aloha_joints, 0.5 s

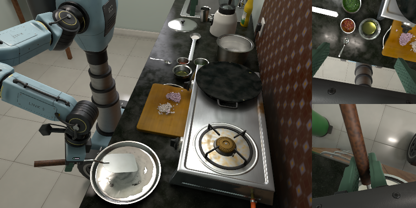R joints 51 108 -73 109 83 -88 -25, 174 -618 125, -35 -20 -92, -49 87 -1, 17. L joints 117 25 -96 86 114 -97 61, 457 104 358, 0 0 -100, 0 -100 0, 110. Torso joints 280. Camera 529 -942 774, -16 70 -70, 97 23 0
[2.051, 0.435, -1.678, 1.499, 1.997, -1.699, 1.068, 1.00, 0.895, 1.880, -1.278, 1.897, 1.452, -1.540, -0.439, 0.15, 0.280]

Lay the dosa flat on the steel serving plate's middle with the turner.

[2.050, 0.436, -1.678, 1.499, 1.998, -1.699, 1.068, 1.00, 0.898, 1.853, -1.249, 1.895, 1.451, -1.576, -0.429, 0.00, 0.280]
